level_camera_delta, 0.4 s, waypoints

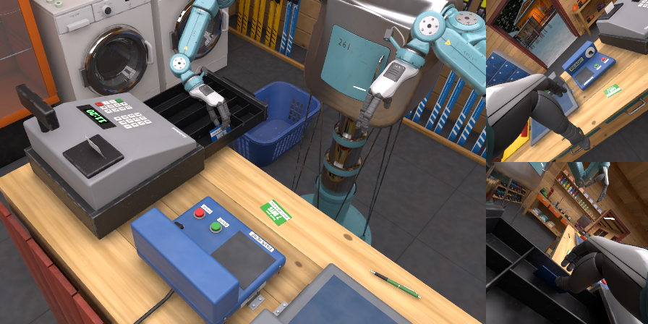R -33 933 1113, 27 93 -26, 66 -37 -65, 24, tips 15 28 124, 21 66 125, 4 67 125. L 345 664 843, 0 100 0, 69 0 72, 96, tips 15 12 123, 21 -106 124, 4 -106 125. Camera 1021, 3 70 71, 100 -4 0

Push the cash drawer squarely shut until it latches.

R500457500500500500499t500499500i500500500m500500500 L500500500
